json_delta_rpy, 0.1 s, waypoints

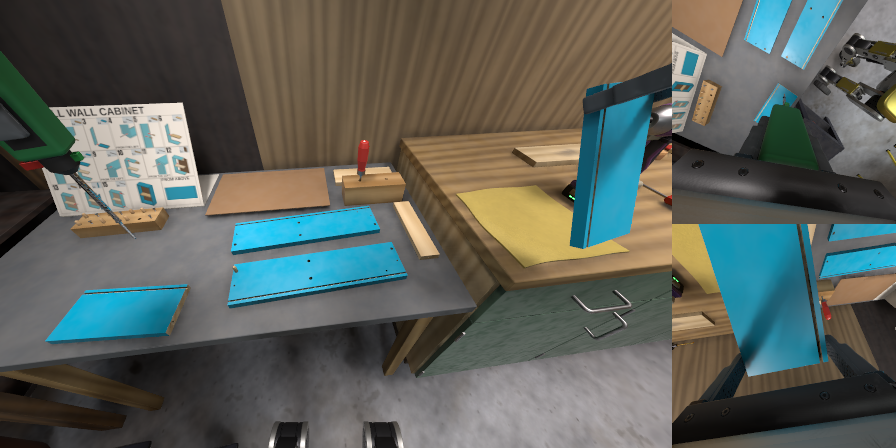R 446 -380 378, 73 25 -64, -32 95 0, 105. L 362 324 383, 0 1 -100, -90 -43 -1, 42. Base. Head 0 44. Camera 122 0 463, 72 0 -70, 0 -100 0

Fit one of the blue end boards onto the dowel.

{"right": {"position": {"x": 0.0, "y": 2.0, "z": 0.0}, "rotation": {"roll": 0.0, "pitch": 0.2, "yaw": 0.5}, "grip": 0.86}, "left": {"position": {"x": 0.0, "y": 2.0, "z": 2.0}, "rotation": {"roll": -0.1, "pitch": -0.1, "yaw": -0.5}, "grip": 0.29}, "base": {"forward": -6.3, "left": 0.1, "turn_left": -6.4}, "head": {"pan": 0.0, "tilt": -0.4}}
